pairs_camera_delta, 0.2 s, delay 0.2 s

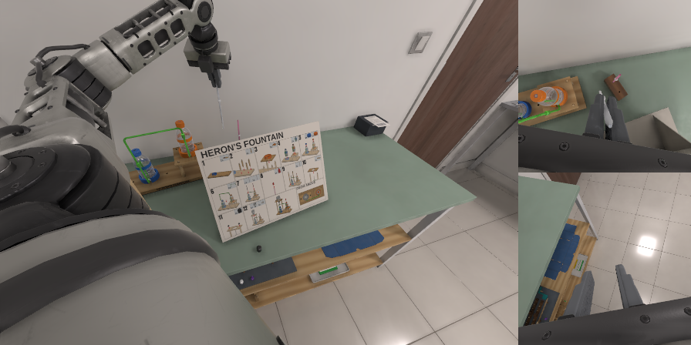R 502 158 104, 41 31 86, 71 49 -51, 31. L -135 -286 586, 0 32 95, 99 11 -4, 5. Base. Head 45 43. Camera 572, 0 -73 -69

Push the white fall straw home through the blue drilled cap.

R: position x=+0 y=+0 z=+0 | L: position x=-75 y=-27 z=-58 rotation rx=+1.4 ry=-0.2 rz=+0.6 grip=-5 | base forward=+0 left=+0 turn_left=+0.0 | head pan=-0.1 tilt=+0.0
